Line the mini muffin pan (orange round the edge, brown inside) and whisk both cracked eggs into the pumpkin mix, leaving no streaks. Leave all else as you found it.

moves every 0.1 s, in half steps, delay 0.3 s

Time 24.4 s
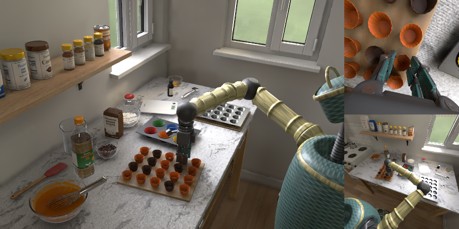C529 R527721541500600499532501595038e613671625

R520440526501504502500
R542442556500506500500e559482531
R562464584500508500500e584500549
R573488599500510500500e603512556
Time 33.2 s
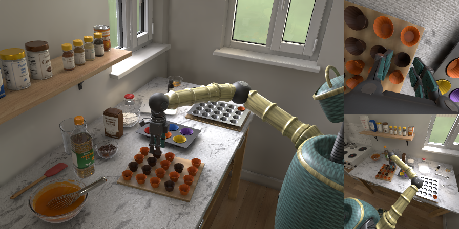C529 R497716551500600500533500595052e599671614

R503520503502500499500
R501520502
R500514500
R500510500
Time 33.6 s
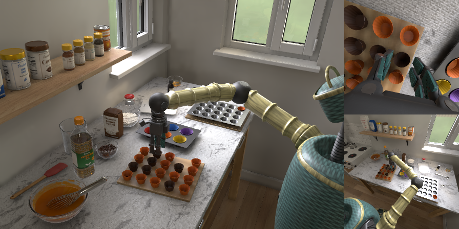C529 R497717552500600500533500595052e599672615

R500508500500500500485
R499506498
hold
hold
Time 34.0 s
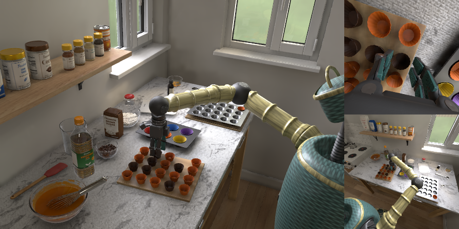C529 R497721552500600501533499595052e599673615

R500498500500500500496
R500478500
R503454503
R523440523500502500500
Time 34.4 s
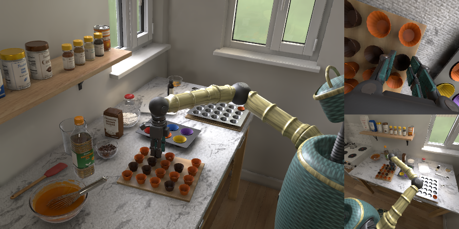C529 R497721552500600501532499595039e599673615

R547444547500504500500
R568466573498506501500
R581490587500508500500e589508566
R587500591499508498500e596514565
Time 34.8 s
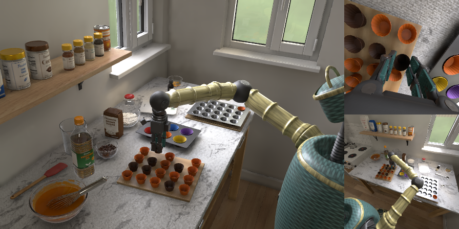C529 R499713554500600501533499594037e601669616

R587500591499508498500e600510559
R587498591499508498500e602510554
R587500591499508498500e602514550
R585500592502508499500e604516544
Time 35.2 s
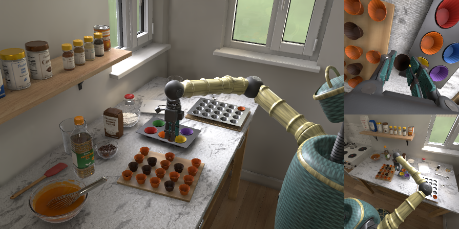C529 R515709572500600500538500593037e620669629

R587500591502508499500
R587500591499508498500
R585500592499508498500
R585500592501508497500
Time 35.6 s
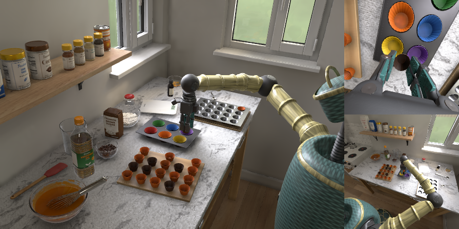C529 R534709592499600500544500590037e642672640

R587500591501508497500e601520517
R586500589500508500500e600526514
R585500590500508500500e597522508
R585498590501508497500e593518503
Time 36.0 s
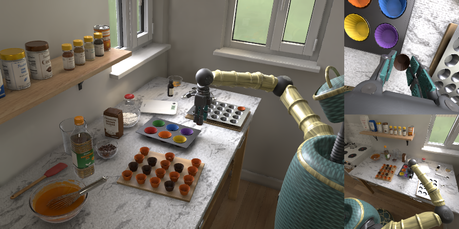C529 R553709612500600500549500587037e666675647

R586498589501508497500e587518500
R586500589502508499500
R585500592502508499500
R585498590502508499500
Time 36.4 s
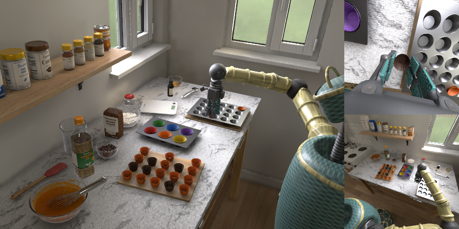C529 R572709632500600500554500584037e687680649

R580500583500506500500
R563510564500504500500
R541520543501504497500
R518520521
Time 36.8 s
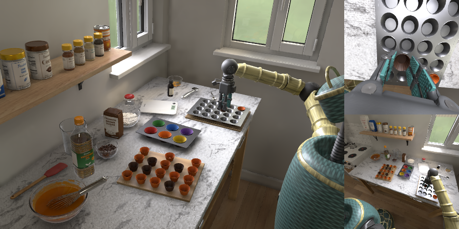C529 R590709653500600500559500581037e706683648

R504512505
R498504496
R498502496
hold
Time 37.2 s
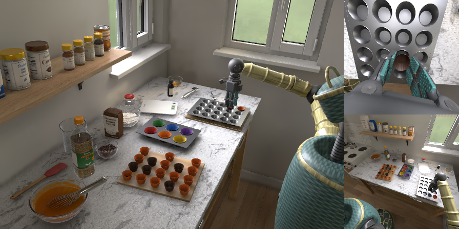C529 R600712663500600500561500579037e715686646

hold
hold
hold
hold
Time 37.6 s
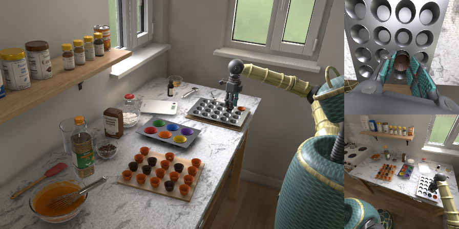C529 R600713663501600500561499579037e715686646

R498498496
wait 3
R498514501e503512501
R498528501
R498526501
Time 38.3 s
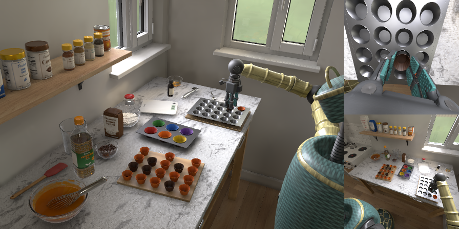C529 R600713663501600500561499579037e715686646

R499512498500500500515
R499504498
R499500498
hold
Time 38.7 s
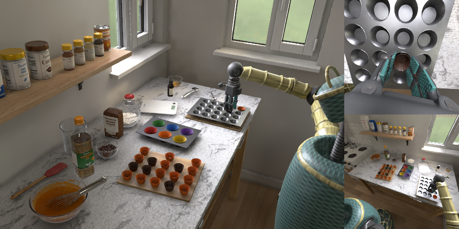C529 R600718663501600500561500579037e715688646

R499494498
R495474493501504502500
R486456482501508502500
R462458453500512500500
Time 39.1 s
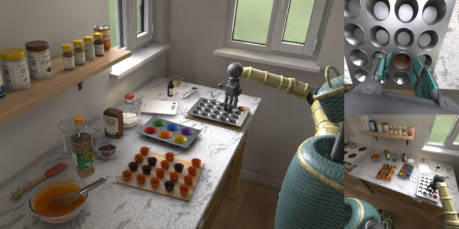C529 R600718663501600500561500579052e715688646

R439472424499512498500
R430486404500512500500e437484510
R437496394500514500500
R444498389500516500500
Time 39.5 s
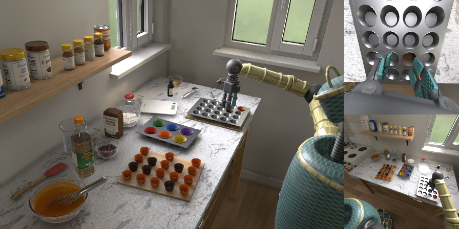C529 R594711656500600500567500575052e712685647

R443496387500518500500
R442498386498518501500e432482503
R445498387498518501500e426484501
R446498386498518501500e423480498
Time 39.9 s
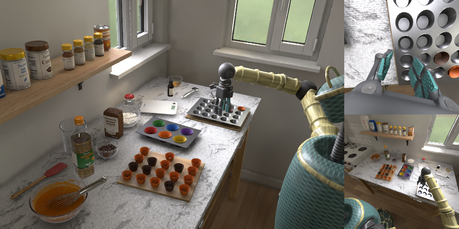C529 R582710636500600501573499568052e698681648

R446498384498516501500e417478494
R445498387498516501500
R447498388498516501500
R446498386498516501500
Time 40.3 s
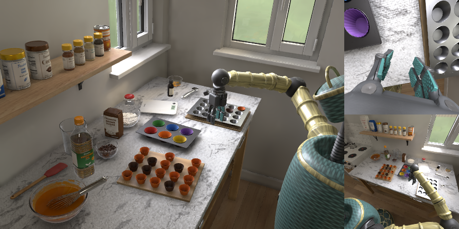C529 R569709608500600501583499556052e682676648

R446496386498516501500e405470476
R446496384498518501500e400474471
R448498385498518501500e401476467
R450498384498518501500e402472460
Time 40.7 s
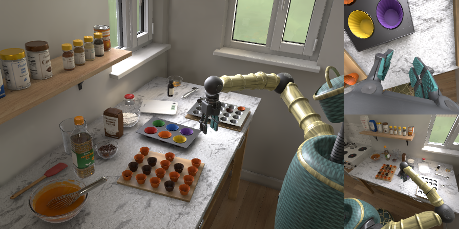C529 R558709584500600501589499545052e662669645

R452498384498516501500e405472456
R459502385498512501500e407474451
R470510389499510503500e417480453
R483528420499508503500
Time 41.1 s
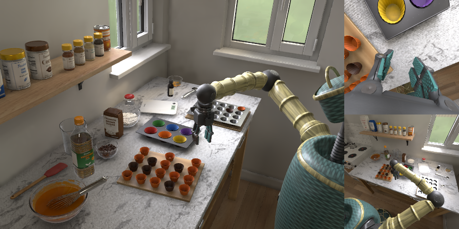C529 R547708558500600501594499533052e640663637

R494540455
R497534484498502501500
R498518496
R500506500
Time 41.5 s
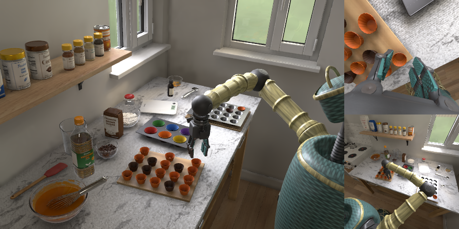C529 R542712538500600501597500526052e623659627

R500502500
R500502500
hold
hold
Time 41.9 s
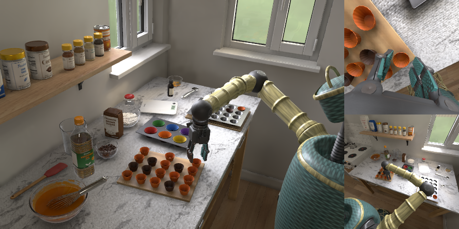C529 R541716537500600500597500525052e621661627

hold
hold
hold
R501500502
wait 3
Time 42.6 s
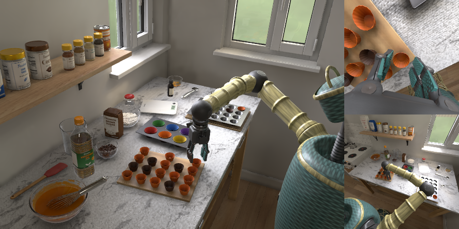C529 R541716537500600500597500526052e621661627

R500514496
R499528494
R500524496
R499512498500500500485
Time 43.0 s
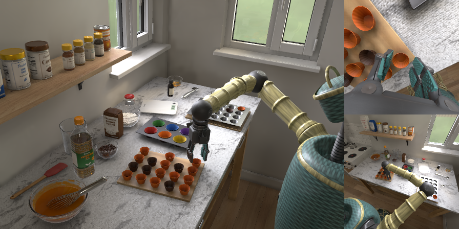C529 R541716537500600500597500526052e621661627

hold
R499502498
hold
R500496500
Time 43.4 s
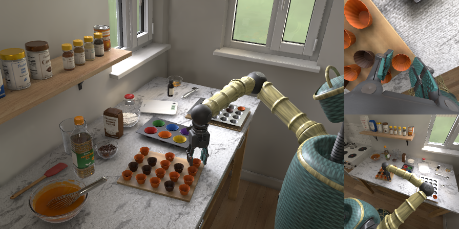C529 R541721536500600500597500526047e620663627

R500476500
R502450504
R506434528e524482505
R511436561
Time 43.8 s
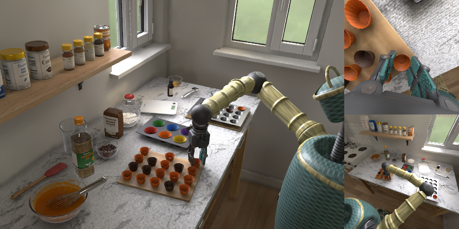C529 R541720536500600500597500526039e620663627

R522466595
R534494614
R545508620
R550506622e602532545
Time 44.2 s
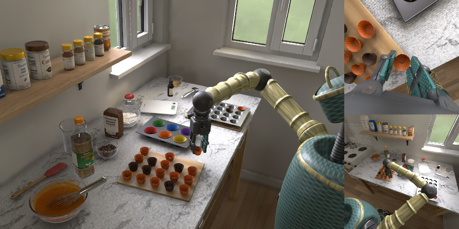C529 R542709543500600500597500526038e626659629

R553502619502500499500e602530539
R555502618e601528533
R555500618e601528526
R555500618e598528521
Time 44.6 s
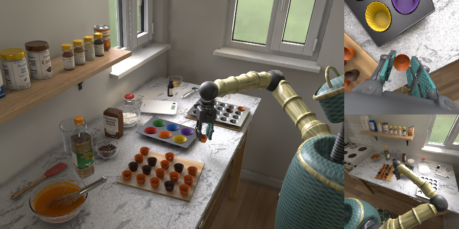C529 R553708572499600500597501526038e648664640

R555500618e593524514
R555500618e590528511
R557500617
R555502618
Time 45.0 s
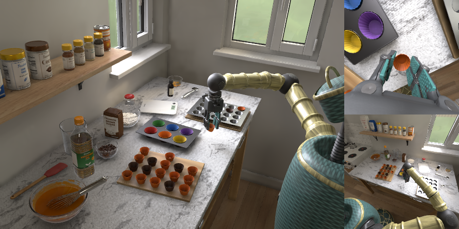C529 R565708598500600500597501526038e670671646

R555500618
R554498616
R557498617e564522496
R557498617e555524496
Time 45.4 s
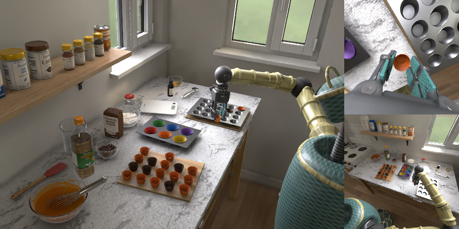C529 R577709624500600499597500526038e690676648

R559496616e548518495
R560494614e545514494
R566490609e543510493
R568490597e544512492
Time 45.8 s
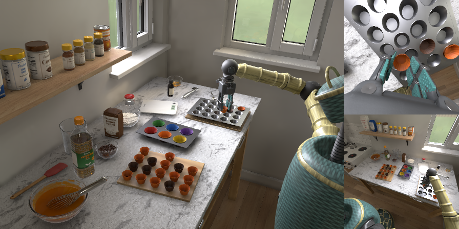C529 R589709650500600499597500526038e704681648

R554512570
R533534540
R512532517
R502514504
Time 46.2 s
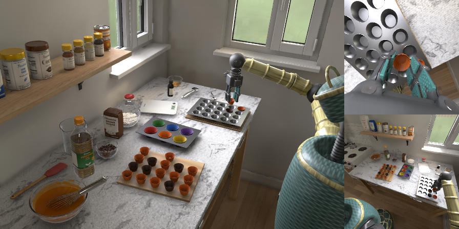C529 R604707672499600499597501526038e715684646

R499504498
R498502496
hold
hold
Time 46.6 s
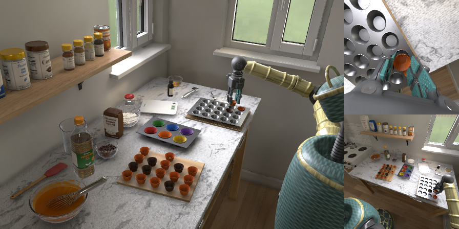C529 R606713676500600500597500526038e719686645

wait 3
R499498498
hold
hold
R497514499
R496526500
R498524501
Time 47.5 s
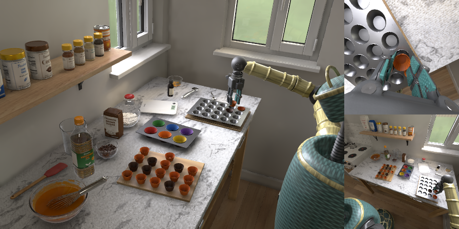C529 R606713676500600500597500526038e719687645

R499514498500500500514
hold
R499500498
hold
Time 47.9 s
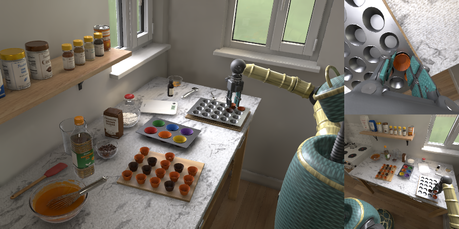C529 R606717676500600500597500526038e719687645

R499496498
R489476490
R476458475
R447466447
R418484420
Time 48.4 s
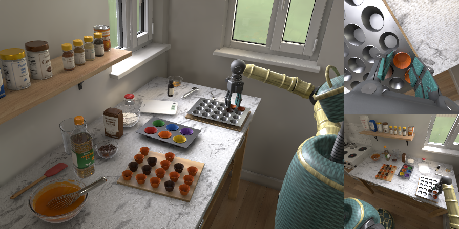C529 R606718676500600500597500526052e719688645

R402496409e423484514
R400500406e416486512
R403500407e414482509
R403500407e408476505
